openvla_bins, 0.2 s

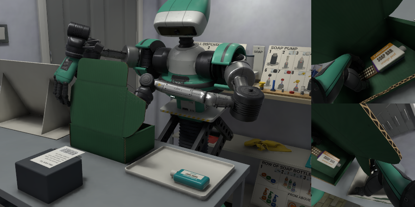R -279 -28 1075, 11 74 66, -57 59 -57, 66, tips 15 7 125, 21 90 125, 4 87 125, -12 87 122, -27 88 110. L -102 139 1011, -2 97 26, 56 -20 80, 43, tips 13 -18 124, 21 -77 125, 4 -76 125, -13 -76 121, -27 -79 110. Base. Camera 408, 2 -97 -25

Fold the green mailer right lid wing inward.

137 128 129 121 151 127 170 128 128 128 128 127 129 128 128 128 128 128 128 128 128 128 128 128 128 128 128 128 133 128 128 128 128 128 128 128 128 128 128 128 128 128 128 128 128 128 128
